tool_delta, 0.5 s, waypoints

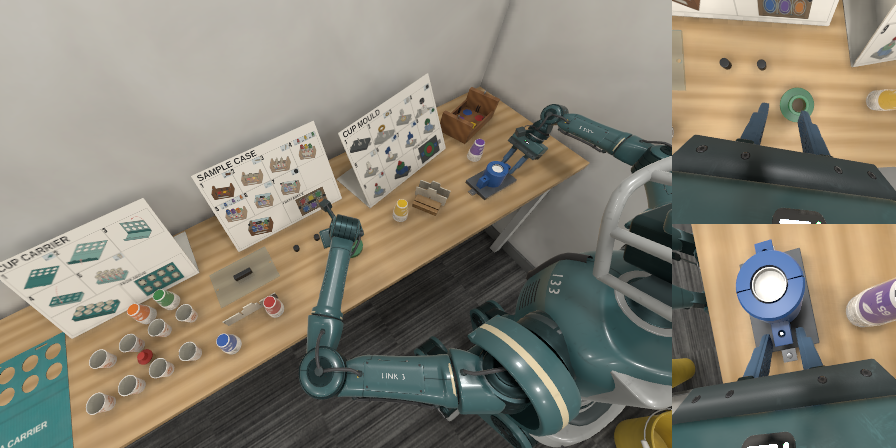R 550 887 746, -42 88 -23, -50 -1 87, 34. L -58 799 435, -13 91 40, 95 0 31, 42. Base. Camera 936, -7 85 52, 100 8 0

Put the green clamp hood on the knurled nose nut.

R553502449500500502531 L501500501 B500500500
